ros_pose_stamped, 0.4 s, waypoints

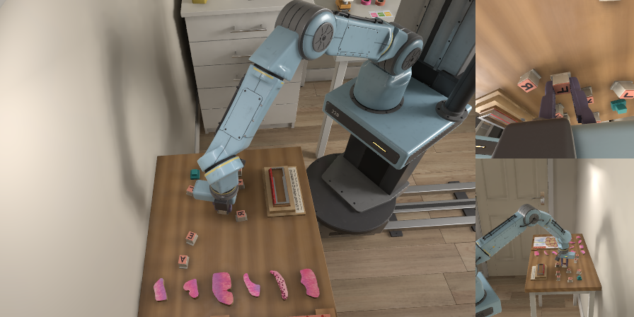R 669 33 32, -1 0 -100, 68 -73 -1, 21. Base. Camera 875 426 809, -33 -52 -79, -81 58 -4
pose: {position: {x: 0.6693, y: 0.0326, z: 0.0316}, orientation: {x: -0.930, y: -0.368, z: 0.003, w: 0.002}}
gripper: {position: 0.0209}
base: {forward: 0.0000, left: 0.0000, turn_left: 0.000}

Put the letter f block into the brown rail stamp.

pose: {position: {x: 0.6115, y: 0.0343, z: 0.0669}, orientation: {x: -0.915, y: -0.403, z: 0.003, w: 0.001}}
gripper: {position: 0.0000}
base: {forward: 0.0000, left: 0.0001, turn_left: 0.000}
